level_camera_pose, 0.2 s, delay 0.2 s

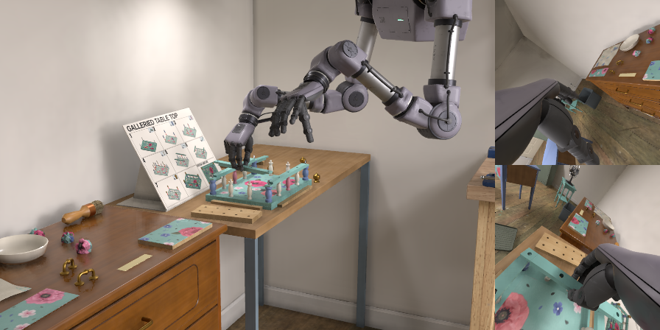R -22 483 2038, 1 100 2, -57 2 -82, 14, tips 15 31 124, 22 60 125, 5 60 125, -12 41 58, -27 37 54. L 107 288 1540, -4 93 -36, 77 26 59, 96, tips 15 12 123, 26 -105 124, 5 -106 125, -16 -106 122, -40 -102 103. Base. Camera 604, 0 23 97, 100 1 0
R494621760501600502443502418014t500500500i500500500m500500500r500500500l500500500 L527572635496593464577526559096t500500500i500500500m500500500r500500500l500500500 B500500500

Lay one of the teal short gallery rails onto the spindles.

R492624752501600502455502411000t504530488i499482493m500487494 L527572635496593465577526559096
